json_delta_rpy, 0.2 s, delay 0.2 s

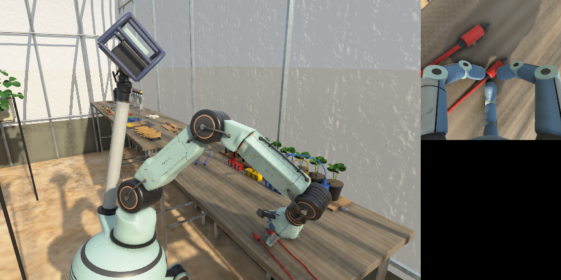R 318 -329 9, 9 57 -82, 92 27 29, 19, tips 0 -17 133, 15 9 133, -16 9 133. Base. Camera -232 -827 561, 50 81 -30, 85 -52 -1

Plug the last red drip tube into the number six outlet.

{"arm": {"position": {"x": -0.3, "y": -0.1, "z": -1.0}, "grip": 0.04, "thumb": {"thumb_x": 0.0, "thumb_y": 2.7, "thumb_z": -0.2}, "index": {"index_x": -2.4, "index_y": -2.2, "index_z": 0.0}, "middle": {"middle_x": 1.7, "middle_y": -1.2, "middle_z": 0.1}}}
